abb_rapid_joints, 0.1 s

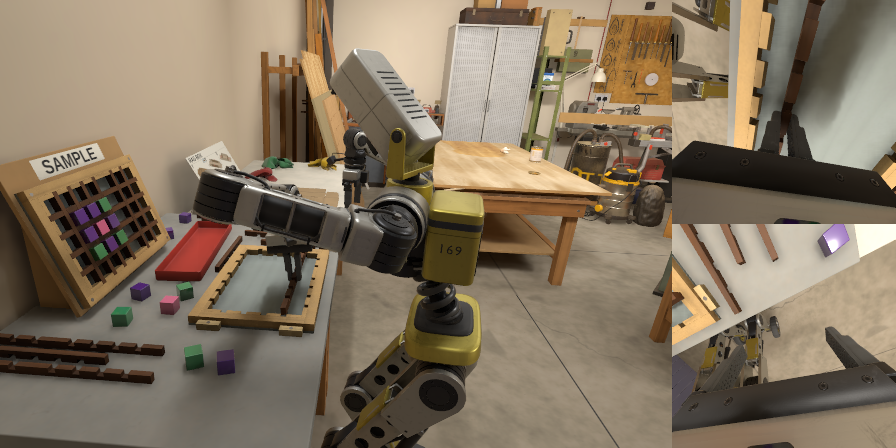R joints 4 82 25 138 107 -115 51, 249 -331 132, 0 0 -100, 0 -100 0, 110. L joints 108 22 -107 119 -73 72 -166, 303 32 41, -12 -2 -99, 97 22 -12, 11. Torso joints 353. Base. Camera -55 919 536, 26 -90 -35, -96 -29 3
T_ROB_R: MoveAbsJ [4.0,81.8,24.6,138.5,106.7,-115.1,50.7], vmax, fine, tool0;
T_ROB_R: g_MoveTo 110.0;
T_ROB_L: MoveAbsJ [107.6,21.8,-107.0,118.5,-73.2,71.9,-166.3], vmax, fine, tool0;
T_ROB_L: g_MoveTo 11.1;
Set_torso [353.0];
Set_base [0.0,0.0,0.0];

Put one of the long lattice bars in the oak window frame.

T_ROB_L: MoveAbsJ [107.3,22.2,-107.4,118.8,-73.7,71.7,-166.5], vmax, fine, tool0;
T_ROB_L: g_MoveTo 0.4;
